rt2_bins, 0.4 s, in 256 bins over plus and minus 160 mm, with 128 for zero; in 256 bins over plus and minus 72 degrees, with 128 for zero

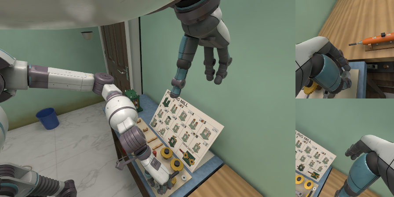R 579 -382 566, 0 0 -100, 100 0 0, 119, tips 21 -14 152, 30 130 154, 6 130 155. L 490 -359 77, 1 -2 -100, -48 87 -2, 17, tips 21 -37 153, 34 -74 154, 9 -74 154. Camera 310 -566 721, 46 70 -56, 83 -55 -1

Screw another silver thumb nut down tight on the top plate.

0 128 128 128 128 128 128 0 128 128 128 128 128 128 128 128 128 71 177 168 128 128 135 250 128 128 128 128 128 128 128 128 128
